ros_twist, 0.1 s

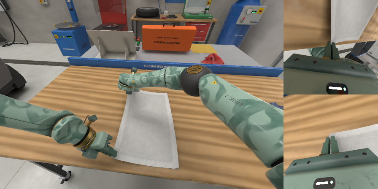R 711 -93 879, 64 -17 -75, -32 -95 -6, 6. L 348 47 878, -17 -49 -86, -30 -80 52, 3. Base. Head -14 43. Camera 161 -21 1342, 71 -18 -68, -25 -97 0

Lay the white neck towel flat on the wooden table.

right_twist: {linear: {x: 0.029, y: 0.078, z: -0.086}, angular: {x: 0.00, y: 0.00, z: 0.00}}
right_gripper: {position: 0.007}
left_twist: {linear: {x: 0.032, y: 0.079, z: -0.094}, angular: {x: -0.12, y: 0.03, z: -0.01}}
left_gripper: {position: 0.005}
cmd_vel: {linear: {x: 0.000, y: 0.000}, angular: {z: 0.00}}
head: {pan: 0.00, tilt: 0.00}
